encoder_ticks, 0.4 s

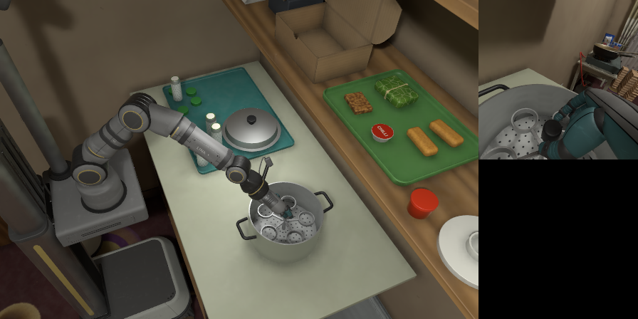R joints 11 37 -26 89 2 12 63, 571 -316 934, 49 8 -87, 16 -99 0, 22, tips 12 15 104, 13 62 105, 6 37 55. Torso joints 518. Base. Camera 192 -879 1952, 24 60 -76, 93 -38 -1
2175,2472,1755,3063,2068,2187,2769,22,12,15,104,13,62,105,6,37,55,518,0,0,2048

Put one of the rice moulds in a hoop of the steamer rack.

2167,2454,1748,3064,2064,2205,2769,32,12,7,104,13,71,105,6,36,62,518,0,0,2048
